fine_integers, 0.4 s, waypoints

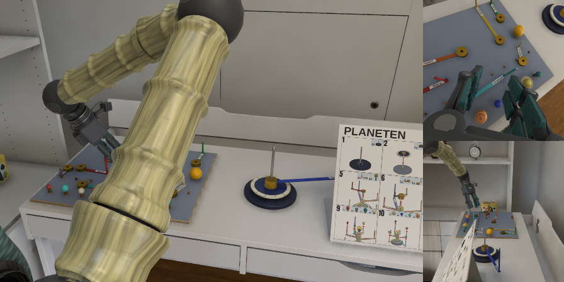R 708 -46 141, 31 -41 -86, -80 -60 0, 47. Camera -195 -419 669, 88 10 -46, 11 -99 0
70798,-4563,14114,25226,-12522,6940,4700

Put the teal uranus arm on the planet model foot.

72706,7577,7891,24214,-14081,6619,4700
